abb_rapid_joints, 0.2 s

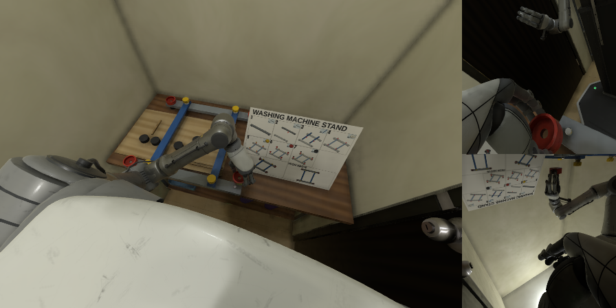R joints -58 13 -19 94 -10 101 -120, 80 -291 192, 44 -35 82, 52 85 9, 104, tips 9 -10 133, 25 112 135, 7 113 135, -11 113 131. L joints 14 28 -32 129 68 -98 -48, 380 95 104, 0 1 -100, 40 92 1, 50, tips 13 -18 134, 26 -83 136, 7 -83 135, -12 -47 60. Torso joints 855. Base. Camera 115 26 719, 49 20 -85, 38 -93 0
T_ROB_R: MoveAbsJ [-58.4,12.5,-18.5,93.6,-10.2,100.7,-120.2], vmax, fine, tool0;
T_ROB_R: g_MoveTo 103.7;
T_ROB_R: Set_thumb [8.7,-10.1,133.0];
T_ROB_R: Set_index [24.9,112.4,134.9];
T_ROB_R: Set_middle [6.5,112.8,135.3];
T_ROB_R: Set_ring [-11.4,113.2,131.3];
T_ROB_L: MoveAbsJ [14.2,28.2,-32.4,129.2,67.9,-98.0,-48.2], vmax, fine, tool0;
T_ROB_L: g_MoveTo 49.6;
T_ROB_L: Set_thumb [13.2,-17.6,133.9];
T_ROB_L: Set_index [26.3,-83.5,135.5];
T_ROB_L: Set_middle [6.8,-83.2,135.4];
T_ROB_L: Set_ring [-11.5,-46.8,60.4];
Set_torso [855.0];
Set_base [0.0,0.0,0.0];

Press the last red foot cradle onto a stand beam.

T_ROB_R: Set_thumb [8.8,-9.9,133.1];
T_ROB_R: Set_index [24.9,112.2,134.9];
T_ROB_R: Set_middle [6.5,112.7,135.4];
T_ROB_R: Set_ring [-11.4,113.0,131.4];
T_ROB_L: MoveAbsJ [14.5,27.8,-32.7,129.0,68.3,-97.9,-48.5], vmax, fine, tool0;
T_ROB_L: g_MoveTo 34.4;
T_ROB_L: Set_thumb [15.2,-48.6,125.9];
T_ROB_L: Set_index [24.1,-67.1,132.5];
T_ROB_L: Set_middle [6.4,-66.8,130.8];
T_ROB_L: Set_ring [-11.0,-46.2,60.5];
